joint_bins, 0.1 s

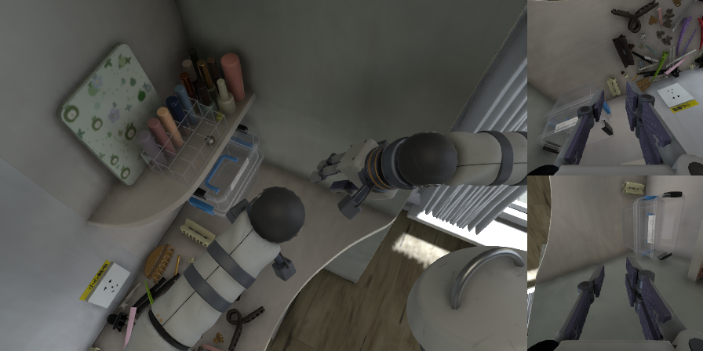R joints 155 16 90 90 104 76 -49, 467 44 1007, 45 30 -84, 67 51 54, 31. L joints 164 42 76 106 106 106 -99, 419 238 970, 24 30 -92, -41 89 18, 32. Torso joints 339. Camera 189 204 1623, 47 -7 -88, -30 -95 -8

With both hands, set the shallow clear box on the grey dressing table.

124 124 122 125 114 113 164 66 127 123 124 128 118 125 140 67 128
